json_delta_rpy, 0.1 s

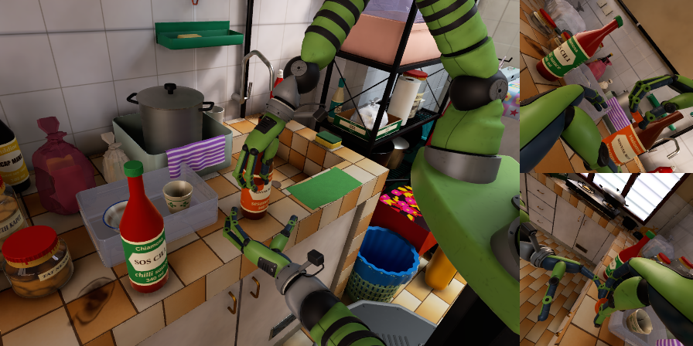R 578 -13 193, 1 -1 -100, 68 73 0, 27, tips 15 18 147, 23 59 144, 6 61 144. L 556 23 122, 5 -100 1, -100 -5 0, 118, tips 15 27 141, 23 -110 144, 6 -111 143. Camera 571 583 607, 1 -84 -55, -99 -7 9

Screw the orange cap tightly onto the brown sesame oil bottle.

{"right": {"position": {"x": -1.7, "y": -5.0, "z": 19.1}, "rotation": {"roll": 0.1, "pitch": 0.2, "yaw": 6.5}, "grip": 0.10}, "left": {"position": {"x": 0.8, "y": -10.8, "z": 3.0}}}
